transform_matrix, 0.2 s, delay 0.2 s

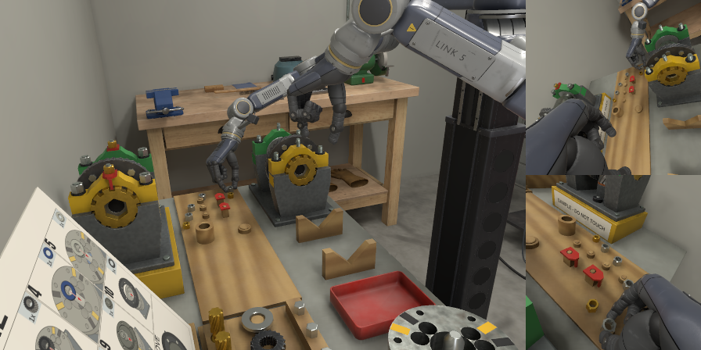R 526 -236 17, -12 34 -93, 94 35 0, 6, tips 16 31 124, 16 60 125, 6 44 71, -10 40 62, -21 39 56. L 439 200 289, 0 0 -100, -50 87 0, 27, tips 15 -17 124, 15 -76 125, 6 -43 74, -10 -40 66, -22 -39 60. Base. Camera 720 835 505, -25 -89 -39, -96 29 -5
right matrix: -0.325 0.938 -0.124 0.526 0.875 0.348 0.337 -0.236 0.359 0.001 -0.933 0.017; gripper: 0.006; thumb: 0.016 0.031 0.124; index: 0.016 0.060 0.125; middle: 0.006 0.044 0.071; ring: -0.010 0.040 0.062; little: -0.021 0.039 0.056
left matrix: -0.866 -0.500 -0.002 0.439 -0.500 0.866 -0.001 0.200 0.002 0.000 -1.000 0.289; gripper: 0.027; thumb: 0.015 -0.017 0.124; index: 0.015 -0.076 0.125; middle: 0.006 -0.043 0.074; ring: -0.010 -0.040 0.066; little: -0.022 -0.039 0.060
base: 0.000 0.000 0.000

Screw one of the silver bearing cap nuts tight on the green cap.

right gripper: 0.000; thumb: 0.017 0.041 0.121; index: 0.017 0.049 0.121; middle: 0.006 0.044 0.066; ring: -0.010 0.040 0.059; little: -0.021 0.040 0.053
left matrix: -0.866 -0.500 -0.001 0.439 -0.500 0.866 -0.001 0.200 0.002 0.000 -1.000 0.289; ring: -0.009 -0.040 0.066; little: -0.021 -0.039 0.059
